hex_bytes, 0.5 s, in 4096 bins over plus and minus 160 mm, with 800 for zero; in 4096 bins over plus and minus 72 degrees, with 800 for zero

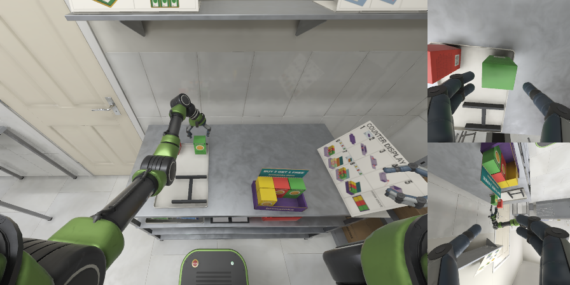R 540 441 208, -76 50 42, -42 12 -90, 60, tips 0 -39 145, 12 38 147, -12 38 147. L -87 676 615, 0 100 0, 100 0 2, 83, tips 0 51 145, 12 -49 147, -12 -49 147. Base. Head 0 50. Camera 1678, 0 77 64, 100 0 0

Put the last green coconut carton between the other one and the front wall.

8008008008008008008648008008008008008008008008007F5809A2780080080056B800800800800800800800800800800800800800800
